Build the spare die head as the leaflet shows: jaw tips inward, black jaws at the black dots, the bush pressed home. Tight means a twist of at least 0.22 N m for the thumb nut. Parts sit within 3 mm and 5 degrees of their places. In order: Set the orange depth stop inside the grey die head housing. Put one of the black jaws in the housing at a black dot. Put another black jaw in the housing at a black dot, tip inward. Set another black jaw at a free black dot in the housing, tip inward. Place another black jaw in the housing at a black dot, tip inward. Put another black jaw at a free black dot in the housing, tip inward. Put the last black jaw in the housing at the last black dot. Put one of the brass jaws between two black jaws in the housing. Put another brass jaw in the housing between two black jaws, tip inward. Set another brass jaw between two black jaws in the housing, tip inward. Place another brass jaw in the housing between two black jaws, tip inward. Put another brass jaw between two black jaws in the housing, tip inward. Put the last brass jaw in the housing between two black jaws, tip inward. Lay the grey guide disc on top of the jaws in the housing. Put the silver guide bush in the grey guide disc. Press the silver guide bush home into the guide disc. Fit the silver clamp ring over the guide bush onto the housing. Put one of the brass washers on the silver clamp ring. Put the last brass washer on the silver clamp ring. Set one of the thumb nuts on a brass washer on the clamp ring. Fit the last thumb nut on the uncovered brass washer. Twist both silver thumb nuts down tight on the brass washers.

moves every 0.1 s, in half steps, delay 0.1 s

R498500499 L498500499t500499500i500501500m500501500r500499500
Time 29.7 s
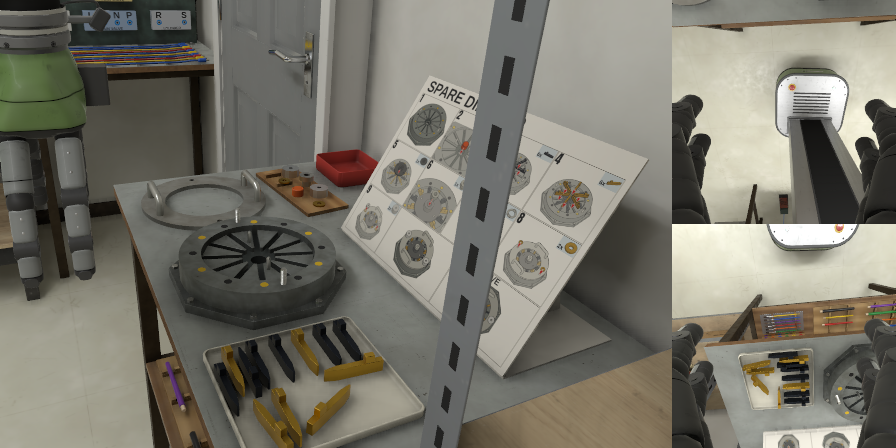C527 R444565365500600500462500592126t518426647i518574647m482574647r482426647e384530326 L409565439500600500538500408126t518574647i518426647m482426647r482574647e340527416

R503504499500498500500t500506500i500494500m500494500r500506500 L506504501500494500500t500494500i500506500m500506500r500494500
R512510497500494500500t500512500i500489500m500489500r500511500 L516512503499482502500t500488500i500512500m500512500r500488500
R524520495500488500500t500511500i500489500m500489500r500511500 L530524507498464504500t500489500i500511500m500511500r500489500
R536530492500482500500t500509499i500490499m500490499r500510499 L541534512496446505500t500491500i500511500m500511500r500489500
R546542490500470500500t500506500i500489500m500489500r500511500 L546538516495432507500t500494500i500511500m500511500r500489500
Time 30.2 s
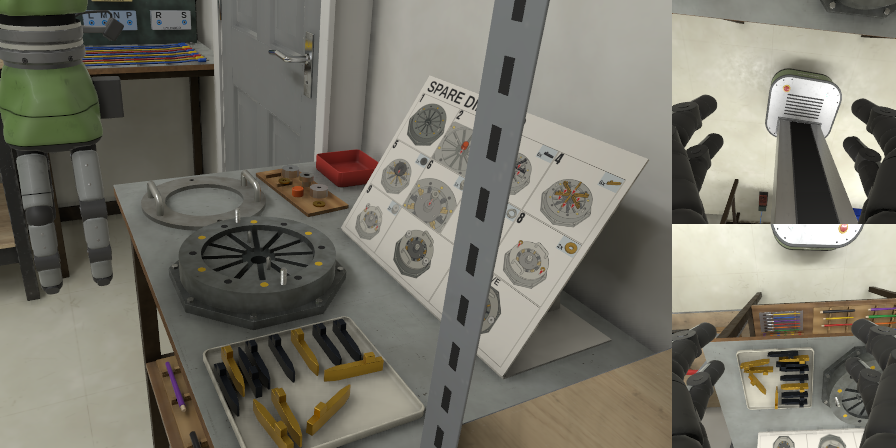C527 R449569364500600500454500589105t518440647i518560647m482560647r482440647e387533328 L415570441498600498561500420104t518560647i518440647m482440647r482560647e348531418

R558550487500458500500t500505500i500489500m500489500r500511500e529516513 L546538520493422506500t500495500i500511500m500511500r500489500e553518519
R563554486501448498500t500505500i500488500m500488500r500512500e534510513 L542536523491418505500t500495500i500511500m500511500r500489500e544506519
R564556484501444498500t500507500i500489500m500489500r500511500e519506506 L535532524492416503500t500493500i500511500m500511500r500489500e534506517
R564556484501444498500t500508500i500489500m500489500r500511500 L530530526491416500500t500492500i500511500m500511500r500489500e525510518
R563554486501446498500t500508500i500488500m500488500r500512500 L525528528492416499500t500492500i500511500m500511500r500489500
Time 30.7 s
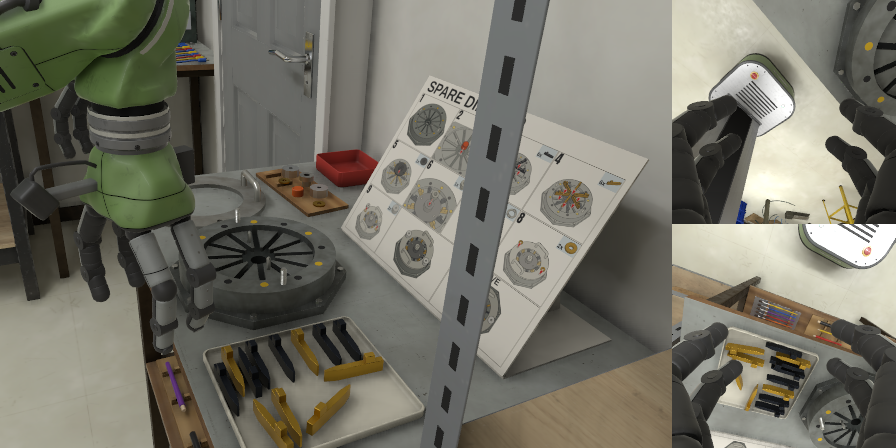C527 R468586360499600500416499554074t518451647i518541647m482541647r482459647e397535332 L427581448499599486600500493074t518549647i518459647m482459647r482541647e359534424

R558550487501456498500t500509500i500488500m500488500r500512500 L521526531490416498500t500491500i500512500m500512500r500488500
R550542487502468496500t500509500i500488500m500488500r500512500 L520522535490416498500t500491500i500512500m500512500r500488500
R536532492500478496500t500509500i500489500m500489500r500511500 L516522538491416496500t500492500i500512500m500512500r500488500
R524520495499488497500t500511500i500494500m500494500r500506500 L513522539492416494500t500489500i500506500m500506500r500494500
R511510496t500512500i500496500m500496500r500504500 L510520537492416492500t500488500i500505500m500505500r500495500
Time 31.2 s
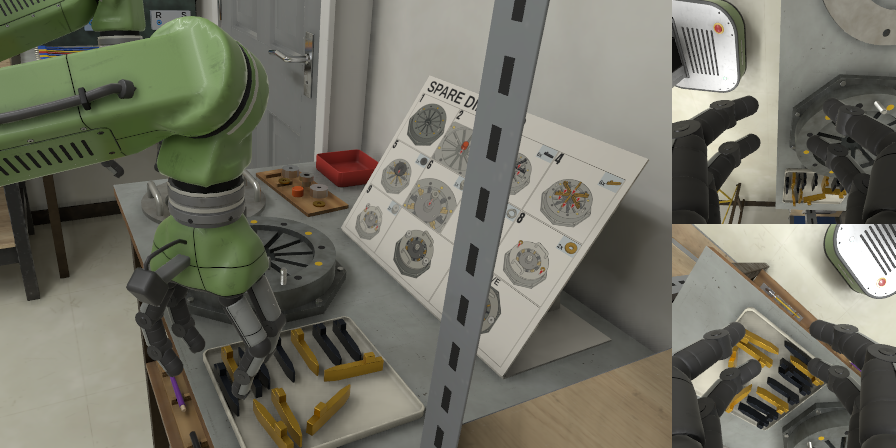C527 R479595358499600500406499534046t518465647i518527647m482527647r482473647e406538334 L432587457513597482580500560046t518536647i518474647m482474647r482526647e361545427

R502504496t500502499i500497499m500497499r500503499 L507518538494416493500t500488500
Rt500509497i500484495m500484495r500516495 L506516540495416491500t500495498i500510497m500510497r500490497
Rt500503500i500499500m500499500r500501500 L506516540496414489500t500487495i500523492m500523492r500477492
Rt500503501i500504501m500504501r500496501 L506514542499414488500t500498500i500499500m500499500r500501500
Rt500501501 L506516542500416489500
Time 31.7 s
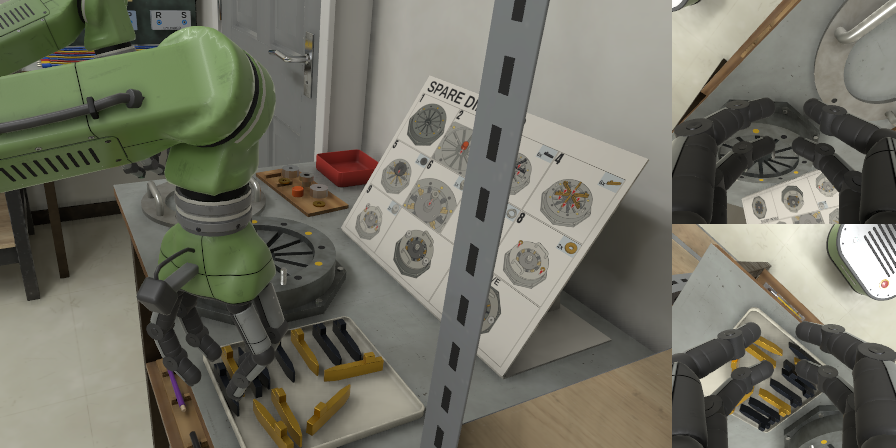C527 R479595358500600500406500534033t518474646i518523646m482523646r482477646e406538334 L435592470533594498506500600020t518521645i518485644m482485644r482515644e357553426

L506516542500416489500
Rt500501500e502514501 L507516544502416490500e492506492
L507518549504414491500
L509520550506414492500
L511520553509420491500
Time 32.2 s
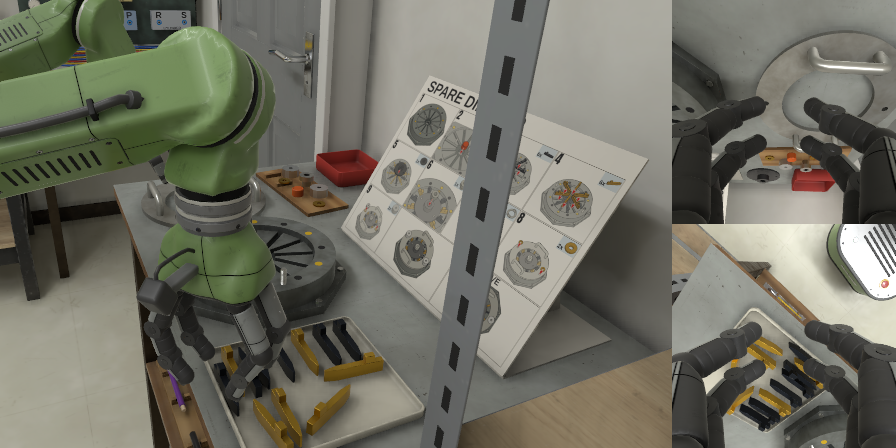C527 R479595358500600500406500534034t518475646i518525646m482525646r482475646e406540334 L438596482532592525439500579030t518523646i518477646m482477646r482523646e356555424

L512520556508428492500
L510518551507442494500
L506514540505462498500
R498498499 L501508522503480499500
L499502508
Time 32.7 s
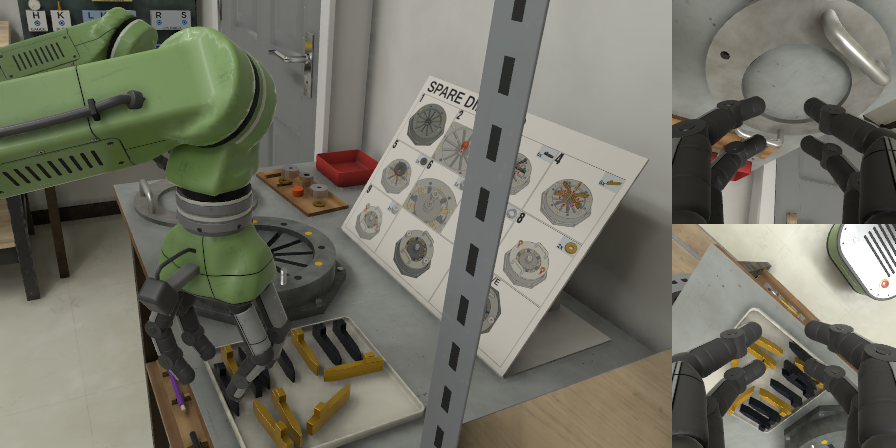C527 R479595358500600500406500534034t518475646i518525646m482525646r482475646e406540334 L440601495520589541410500544030t518523646i518477646m482477646r482523646e362556428

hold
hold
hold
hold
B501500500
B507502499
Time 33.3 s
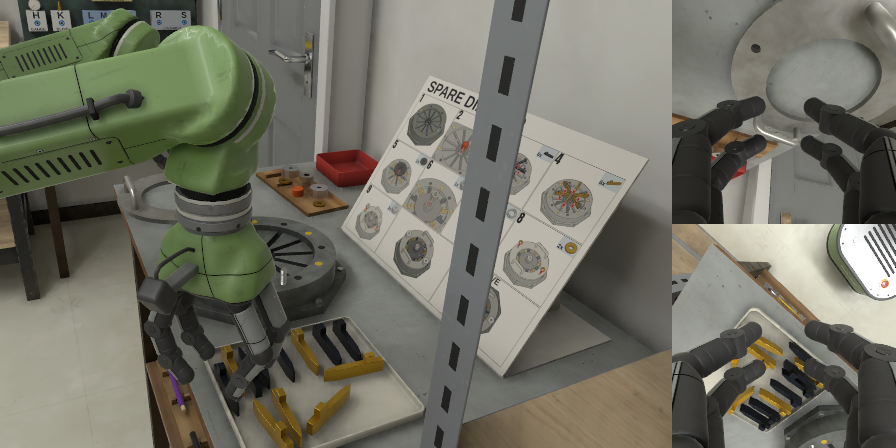C527 R479595358500600500406500534034t518475646i518525646m482525646r482475646e406540334 L440601495520589542410500544030t518523646i518477646m482477646r482523646e363556428

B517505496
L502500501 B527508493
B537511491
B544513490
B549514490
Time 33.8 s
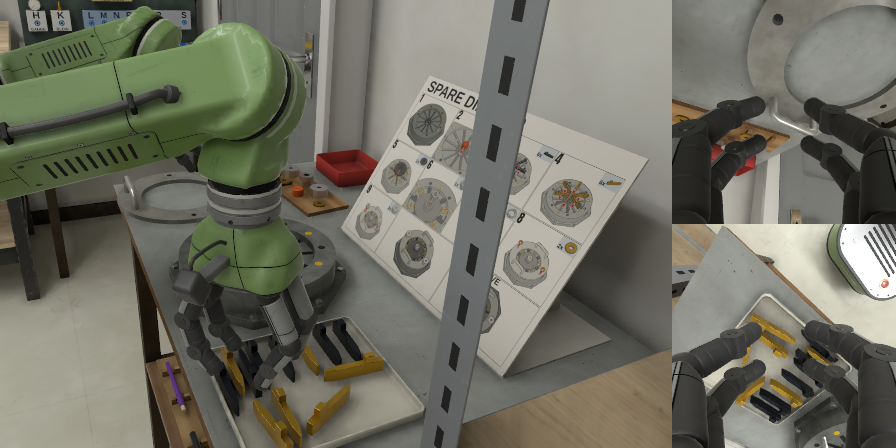C527 R489595363500600500407500536034t518475646i518525646m482525646r482475646e419540343 L453600501521589541411500546030t518523646i518477646m482477646r482523646e377556438

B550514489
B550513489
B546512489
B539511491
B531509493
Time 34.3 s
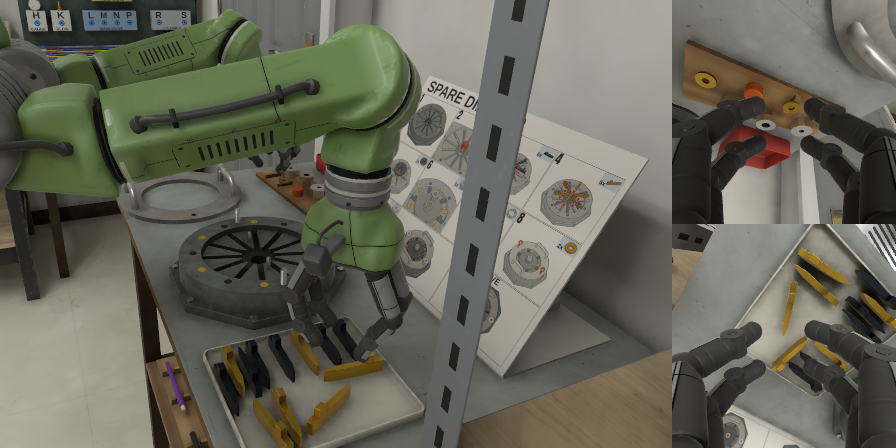C527 R514596375500600500408500540034t518475646i518525646m482525646r482475646e438540356 L483601515522589540413500549030t518523646i518477646m482477646r482523646e401556453

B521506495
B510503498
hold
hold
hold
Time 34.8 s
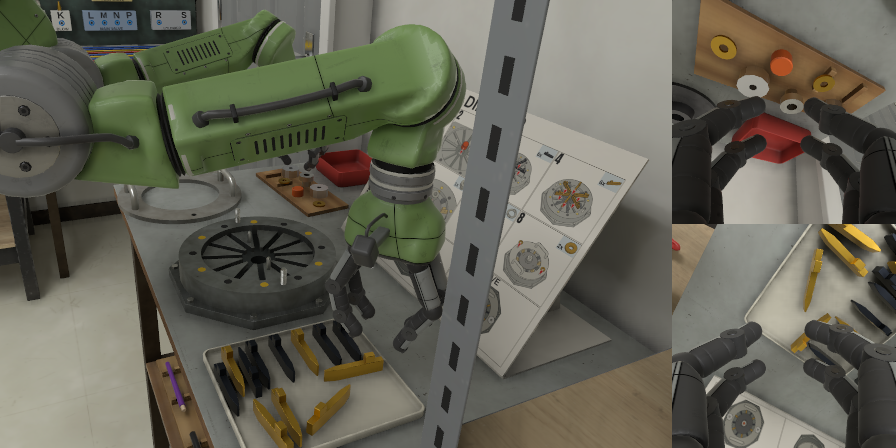C527 R517595377500600500409500540034t518475646i518525646m482525646r482475646e442540359 L488601517523589540413500550030t518523646i518477646m482477646r482523646e406556456

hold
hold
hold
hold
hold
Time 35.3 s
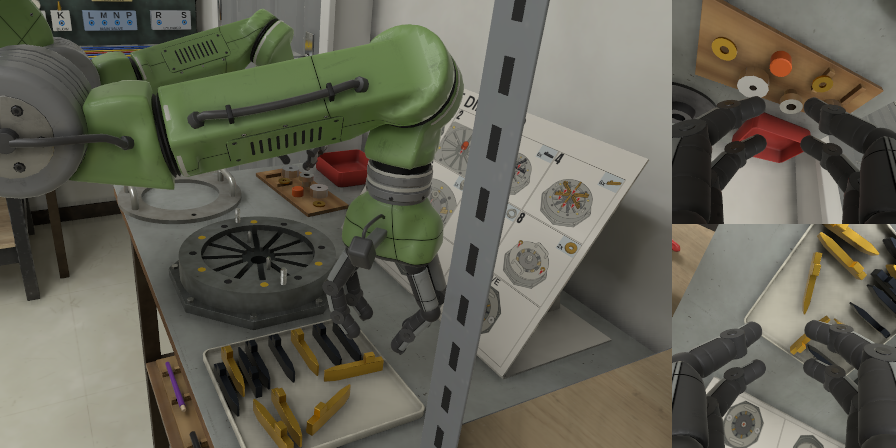C527 R518596377500600500409500540034t518475646i518525646m482525646r482475646e443540359 L489601517523589540413500550030t518523646i518477646m482477646r482523646e407556456

hold
L501514498
L507534499
L507550499
L505554498
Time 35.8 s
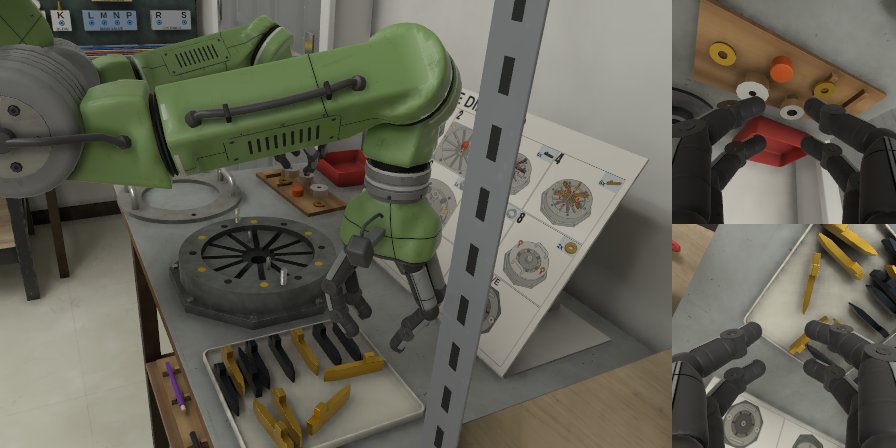C527 R518595377500600500409500540034t518475646i518525646m482525646r482475646e443540359 L490606517523589540413500550030t518523646i518477646m482477646r482523646e407556456

L502542496501500498500
L497524497
L496508498
hold
hold
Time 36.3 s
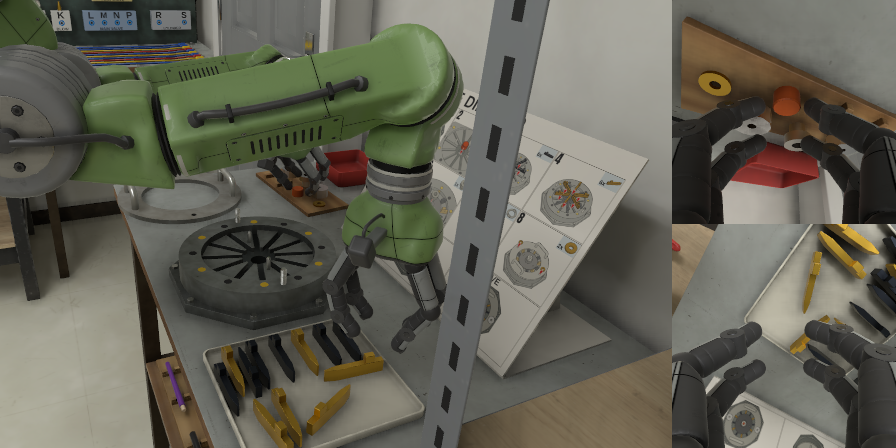C527 R518595377500600500409500540034t518475646i518525646m482525646r482475646e443540359 L490614517523589540413500550030t518523646i518477646m482477646r482523646e407557456

hold
Lt500498500i500502500m500502500r500498500
Lt500495500i500504500m500504500r500496500
hold
Lt500495500i500504500m500504500r500496500
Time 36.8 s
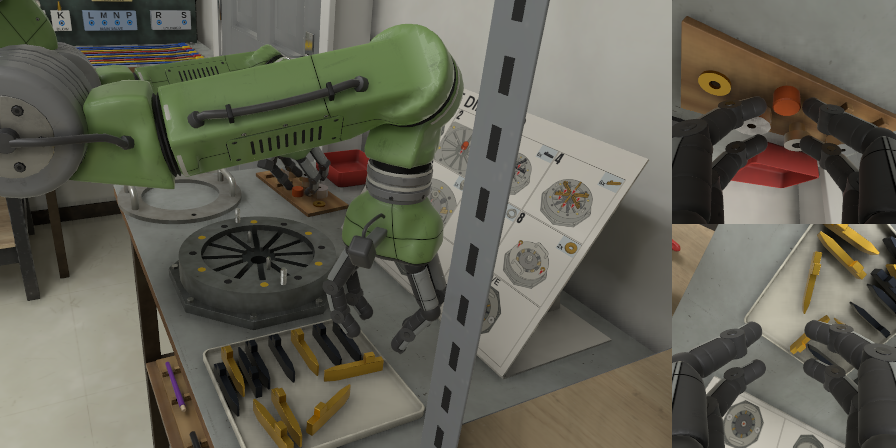C527 R518595377500600500409500540034t518475646i518525646m482525646r482475646e443540359 L490614517523589540413500550025t518520646i518479646m482479646r482521646e407557456

Lt500495500i500504500m500504500r500496500
Lt500495500i500504500m500504500r500496500
Lt500501500i500499500m500504500r500496500
L498500499m500504500r500496500
Lm500504500r500496500
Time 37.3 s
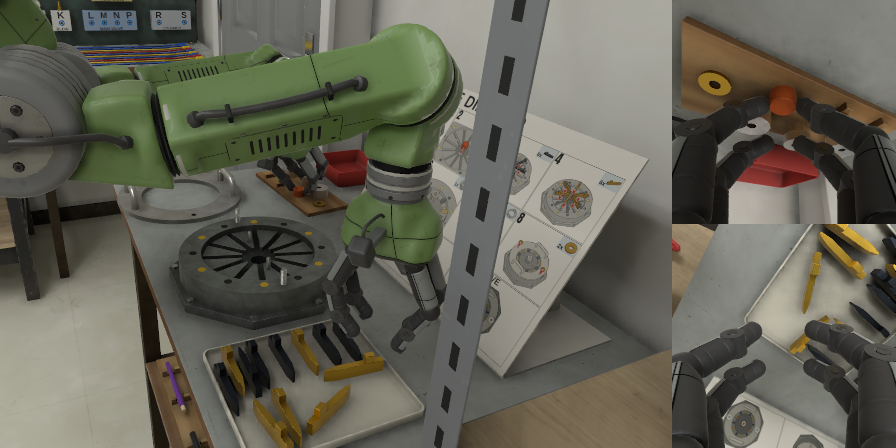C527 R518595377500600500409500540034t518475646i518525646m482525646r482475646e443540359 L490614517523589540413500550022t518518647i518480647m482486646r482515646e407557456

Lm500504501r500496501
Lm500504500r500496500
Lm500505500r500495500
Lm500506500r500495500
Lm500505500r500495500
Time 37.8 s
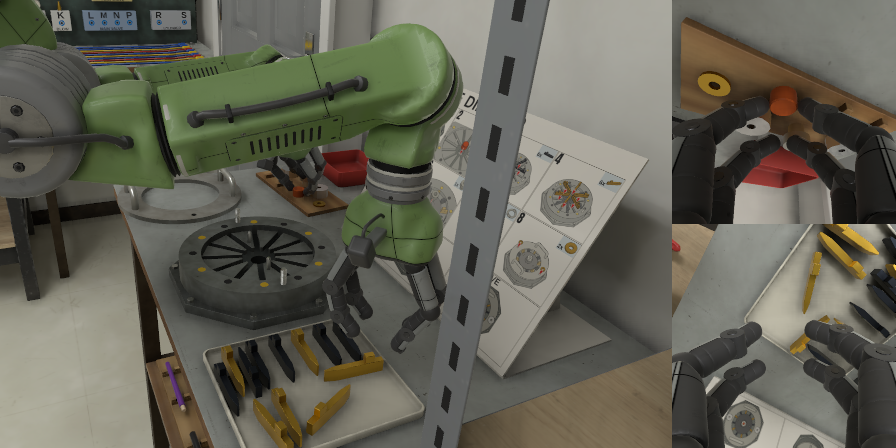C527 R518595377500600500409500540034t518475646i518525646m482525646r482475646e443540359 L490614517523589540413500550022t518518647i518480647m482492647r482508647e407557456

Lt500497499i500504499m500503498r500497498
Lt500491497i500512496m500510495r500490495
Lt500498500i500501500m500503500r500497500
Lt500496498i500506498m500508497r500493497
Lt500491496i500514495m500515493r500485493
Lt500487494i500520492m500520489r500480489
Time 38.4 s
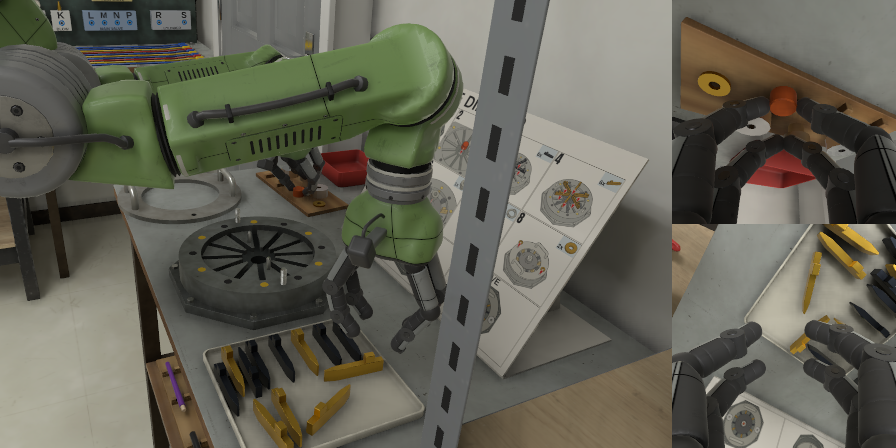C527 R518595377500600500409500540034t518475646i518525646m482525646r482475646e443540359 L490614517523589540413500550018t518516646i518482646m482495647r482506646e407557456

L498496499
L499486497
L500474496
L497460481500498500500
L494450460
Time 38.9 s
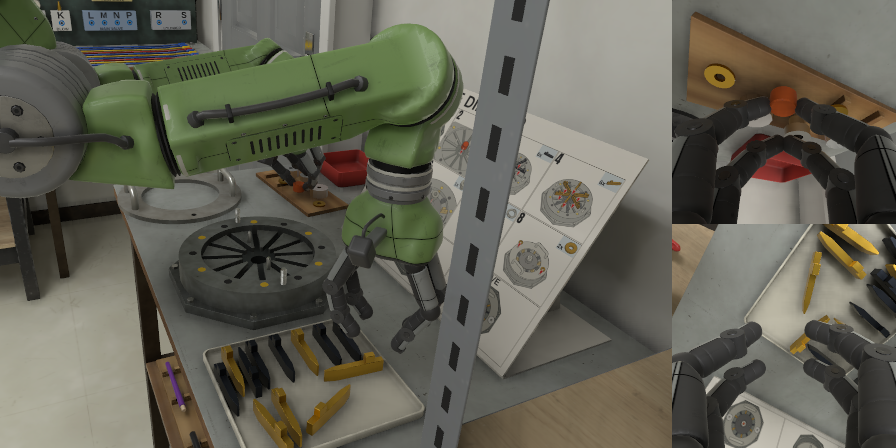C527 R518595377500600500409500540034t518475646i518525646m482525646r482475646e443540359 L490609515523589540413500550017t518515646i518482646m482495646r482505646e406557455

L487460431500496500500
L485476406500492500500
L483486394500490500500
L484492392500490500500
L484494392499490502500
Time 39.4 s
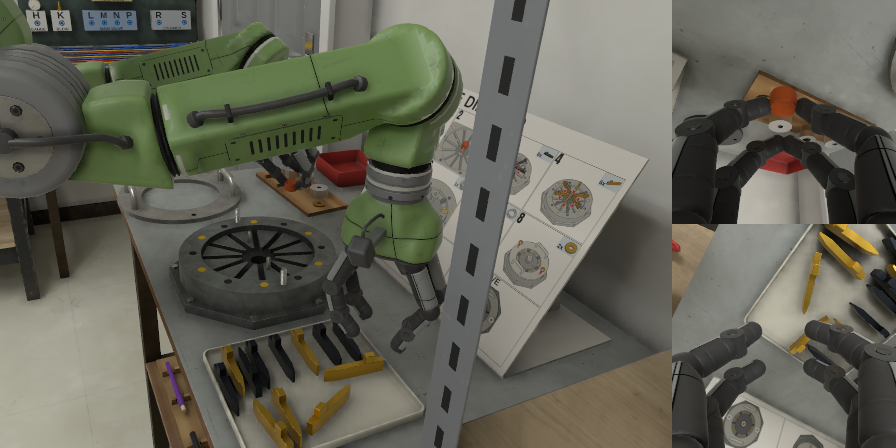C527 R518595377500600500409500540034t518475646i518525646m482525646r482475646e443540359 L486602488520588543410500543017t518515646i518482646m482495646r482505646e399557449

L482496392497490501500
L482496392498490499500
L484494392500490500500
L483494390499490502500
L484498392497490501500
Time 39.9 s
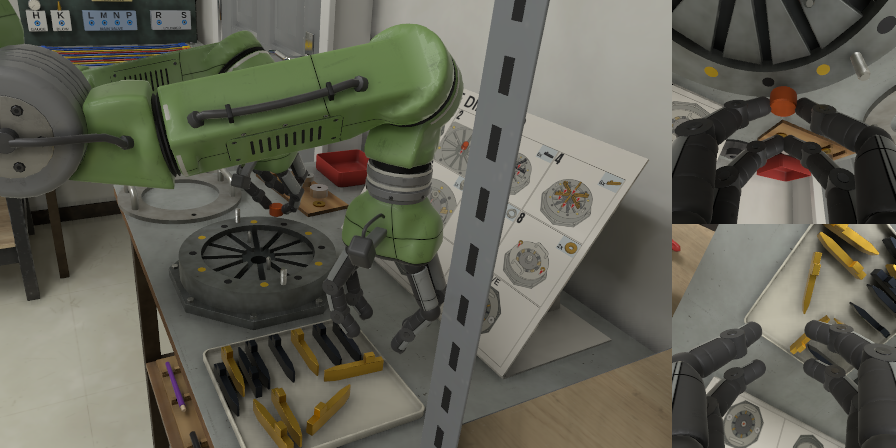C527 R518595377500600500409500540034t518475646i518525646m482525646r482475646e443540359 L482601462516588544406500535017t518515646i518482646m482495646r482505646e397557446

L484502403498492499500
L486510417
L491518446499498502500
L496524474
L497516492
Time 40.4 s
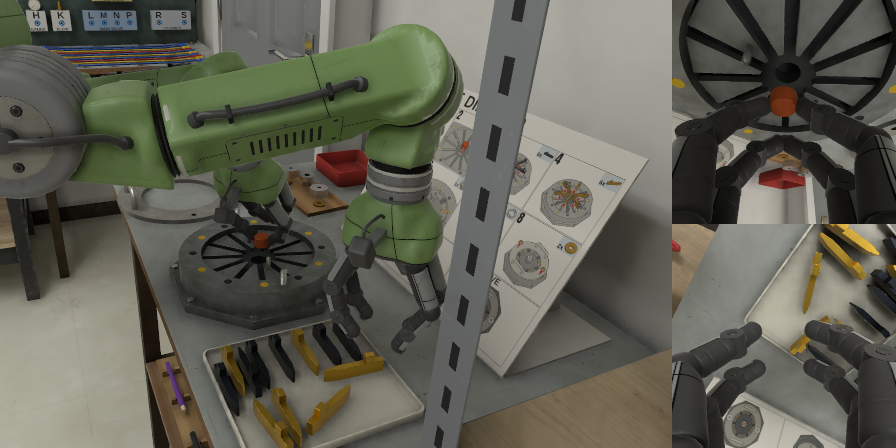C527 R518595377500600500409500540034t518475646i518525646m482525646r482475646e443540359 L480604444514588545405499531017t518515646i518482646m482495646r482505646e400557443

L496506498498500499500
L497500501
hold
hold
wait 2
L497498501
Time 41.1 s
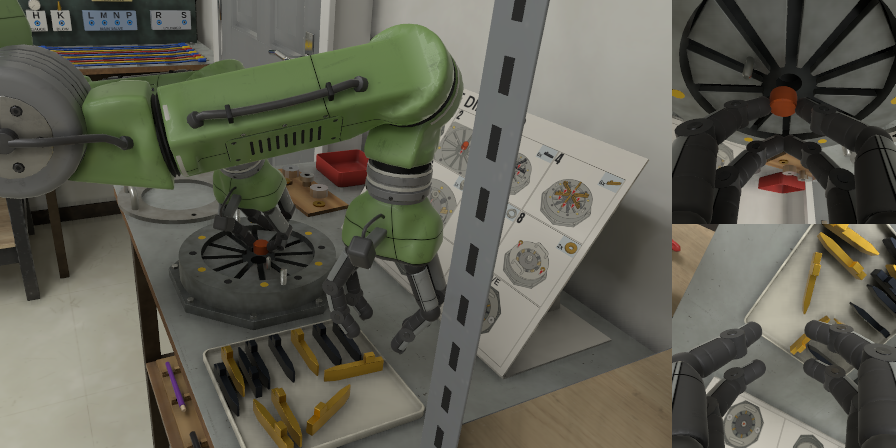C527 R518595377500600500409500540034t518475646i518525646m482525646r482475646e443540359 L480605443514589544405500531017t518515646i518482646m482495646r482505646e399557443

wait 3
L495508502498500499500
L489516504497500497500
L492516503
L497510501
L498510499
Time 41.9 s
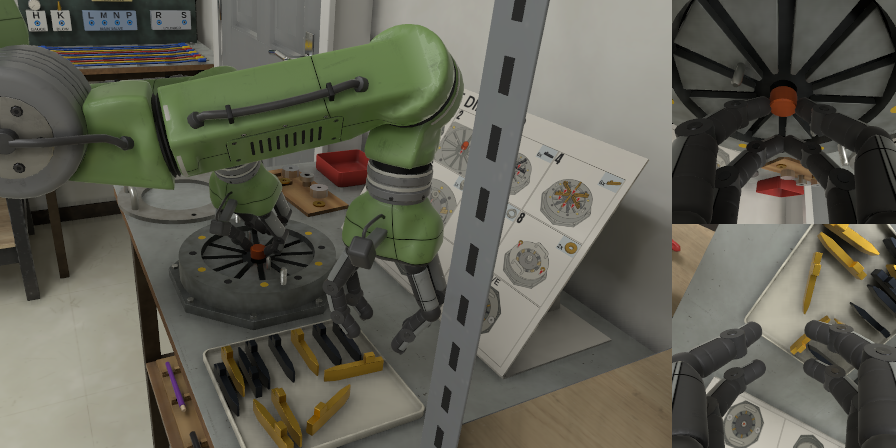C527 R518595377500600500409500540034t518475646i518525646m482525646r482475646e443540359 L479608444516589543405502531017t518515646i518482646m482495646r482505646e397558444

L498508499
L498504499
hold
hold
R494504513502494501500t500505500i500495500m500495500r500505500 Lt500494498i500510496m500510495r500490495
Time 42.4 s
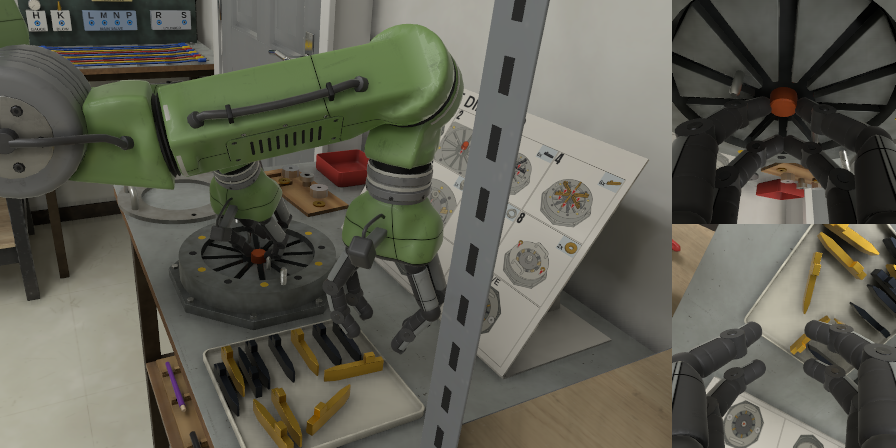C527 R518595377500600500409500540034t518475646i518525646m482525646r482475646e443540359 L479609444516589543405502531017t518516646i518483646m482495646r482505646e397558444

R490510528506484501500t500511500i500489500m500489500r500511500 L497500501499500502500t500501500i500501500m500501500r500499500
R485518548514468504500t500508498i500488497m500488497r500512497 Li500499500m500499500r500501500
R478524565520450509500t500501500i500499500m500499500r500501500 L498500499500500500500t500501500i500498500m500499500r500501500
R474528578527432514500t500502501i500498501m500498501r500502501 L498500499t500502500i500498500m500498500r500502500
R472530584529422519500t500510497i500486495m500486495r500514495 Lt500503500i500497500m500498499r500502499
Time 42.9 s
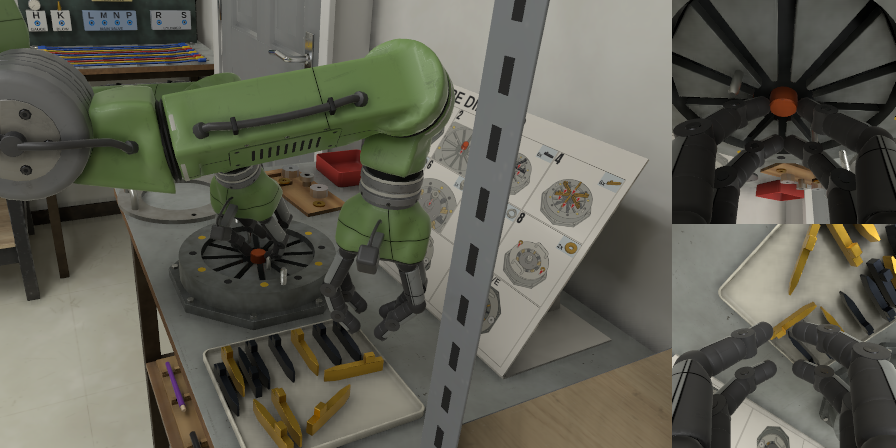C527 R513601392490599512401490503017t518483646i518517646m482517646r482483646e445540361 L479609444515589543405501531020t518517646i518481646m482492647r482508647e397558444

R476530579524430519500t500501500i500500501m500500501r500500501 Lt500511501i500490501m500488500r500512500
R479530572517444516500t500504499i500494498m500494498r500506498 Lt500514501i500487501m500483500r500516500
R484526552510466511500t500497502i500506503m500506503r500494503 L497500501t500516501i500485501
R489518530505486504500 L495500502t500515501i500484501r500509500
R494510513t500497501 L495490502t500515502i500484502r500507501
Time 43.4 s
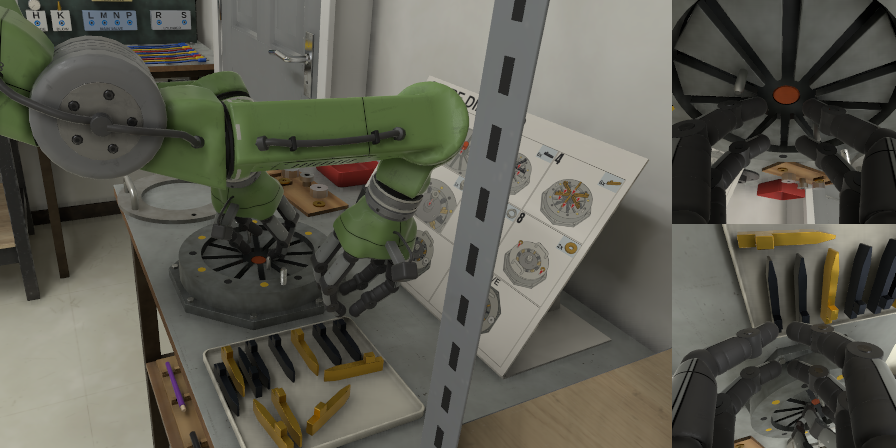C527 R508609408471594517411480459009t518487646i518513646m482513646r482487646e456539368 L479609443516589542405502531039t518527645i518473645m482476647r482521646e397558444

R497502503501500498500 L492478508t500505502i500496502
L490462526500508500500t500498501i500503501r500504501
L487456549496518500500t500490500i500510500
L481466577491532505500t500495500i500506500
L476480594488546508500t500494500i500506500
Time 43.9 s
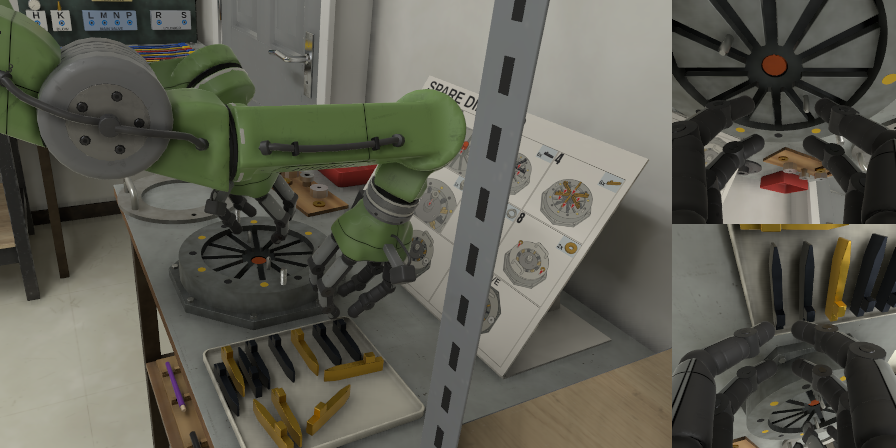C527 R508609408471594517411480459013t518486646i518514647m482514647r482486647e455539368 L477600454519591537410501544040t518528647i518472647m482475647r482525647e390557447

L472488602486560511500t500495499i500508498m500507498r500493498
L474490604485566513500t500498500i500502500m500499500r500499500
L474490602486570516500m500498500r500501500
L477490601489572519500m500497501r500503501
R500500500 L477492601493574521500i500499500
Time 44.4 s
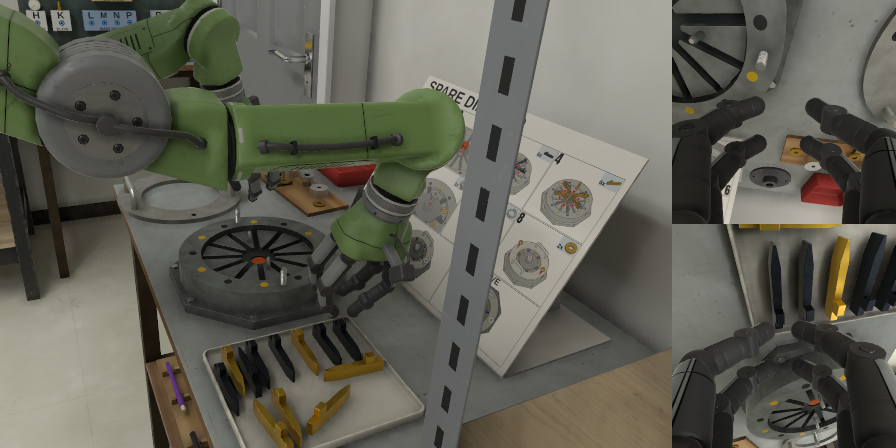C527 R508609408471594517411480459013t518486646i518514647m482514647r482486647e455539368 L470598481521597510452502588033t518525647i518476647m482475646r482524646e387555446

L476492603497574523500
L476492603498568523500
L477490601501562522500
L477490591503552519500
L480492574503540512500
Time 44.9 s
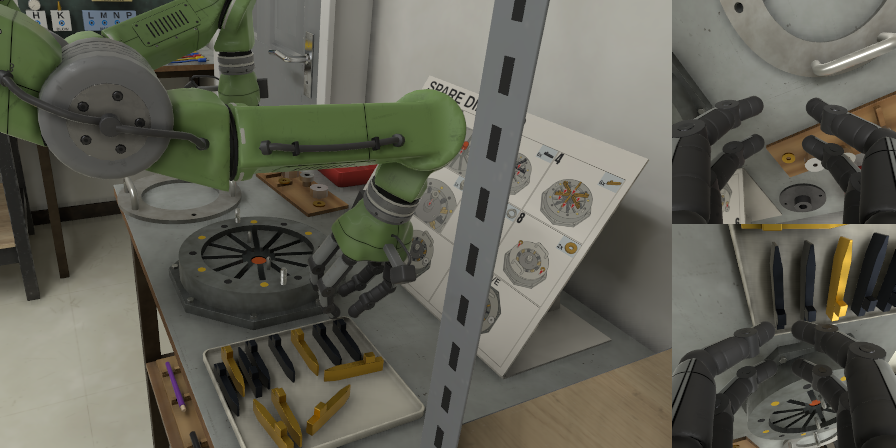C527 R508609409471594517411480459013t518486646i518514647m482514647r482486647e455539368 L463596508504600499510501599034t518525647i518475647m482475647r482525647e403548459

L487494553503524508500
L491494535504512506500
L494496515
L497498503502502501500
hold
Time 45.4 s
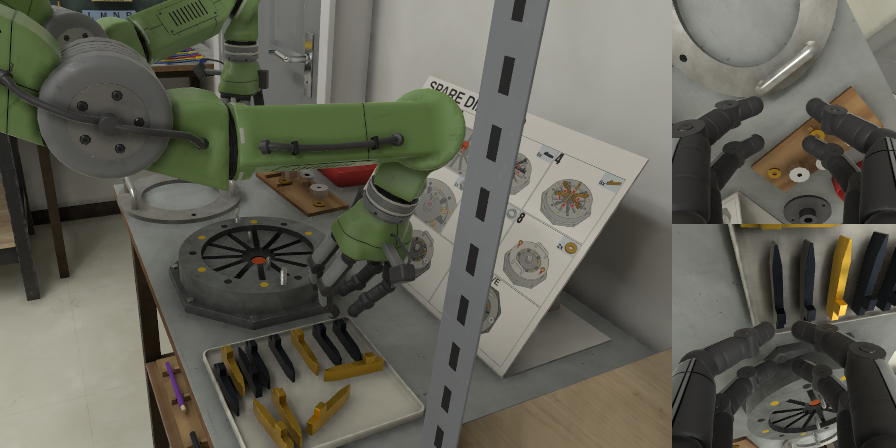C527 R508609409471594517411480459013t518486646i518514647m482514647r482486647e455539368 L461595517500600500523500597034t518525647i518475647m482475647r482525647e407546463

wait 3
R497498497 L499500497
hold
L499498497
hold
L499498497
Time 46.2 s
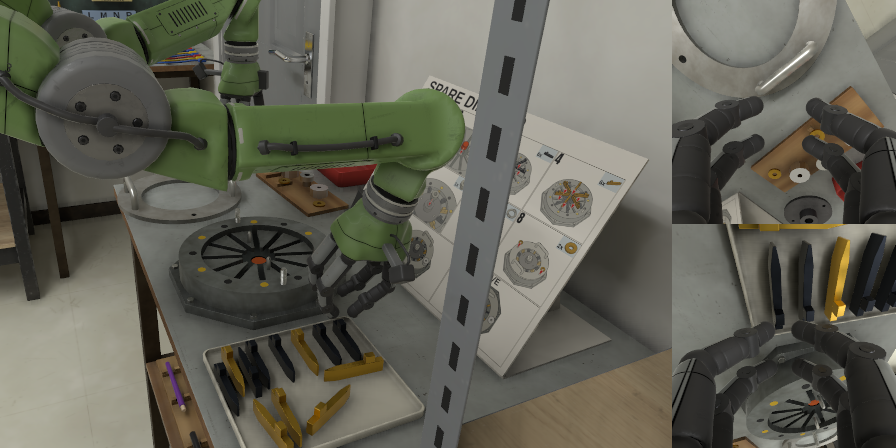C527 R508609408471594517411480459013t518486646i518514647m482514647r482486647e455539368 L461595516500600500523500597034t518525647i518475647m482475647r482525647e407546463

hold
R498506499
R499514497
R497516497
R499514497
R502508501
